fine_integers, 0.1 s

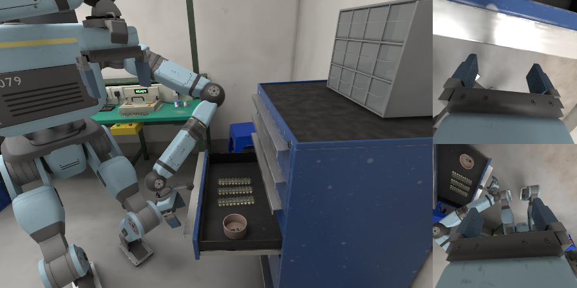R 551 87 629, 0 0 -100, 0 -100 0, 94. L 413 231 78, 24 24 -94, 70 -71 0, 94. Camera 1016 -80 719, -66 59 -46, 69 72 -6
55055,8733,62851,-31416,0,2,9400,41344,23077,7789,-27476,-11332,-4843,9400

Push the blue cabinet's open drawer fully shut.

55053,8748,62860,-31415,-1,2,9400,42069,23776,7789,-27482,-11335,-4832,9400
